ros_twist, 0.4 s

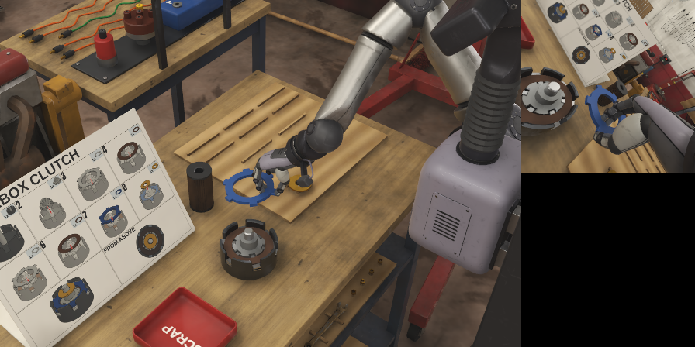R 428 59 956, 3 2 -100, 97 23 4, 17, tips 12 25 104, 19 55 105, 6 56 105, -8 36 46. Base. Camera -187 890 1938, 45 -59 -67, -79 -61 0

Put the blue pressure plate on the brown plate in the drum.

twist: {linear: {x: -0.108, y: 0.137, z: -0.012}, angular: {x: 0.00, y: -0.02, z: 0.23}}
gripper: {position: 0.003}
thumb: {thumb_x: 0.000, thumb_y: 0.000, thumb_z: 0.000}
index: {index_x: 0.000, index_y: 0.000, index_z: 0.000}
middle: {middle_x: 0.000, middle_y: 0.000, middle_z: 0.000}
ring: {ring_x: 0.000, ring_y: 0.000, ring_z: 0.000}
cmd_vel: {linear: {x: 0.000, y: 0.000}, angular: {z: 0.000}}
